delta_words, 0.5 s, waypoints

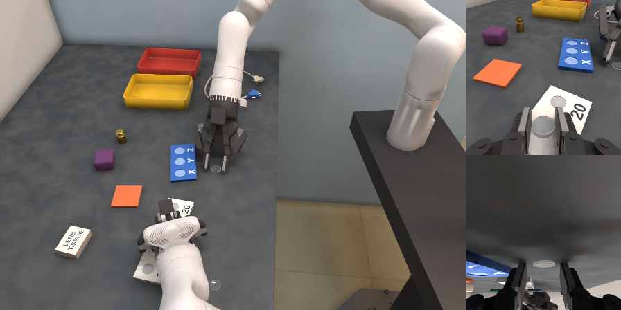R -45 662 649, -14 71 -69, 98 0 -20, 34. L -138 655 470, -27 42 87, 95 0 30, 24. Camera 687, -1 71 71, 100 1 0

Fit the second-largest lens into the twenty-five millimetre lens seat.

R down 1 close 10 L down 2 away 1 open 7
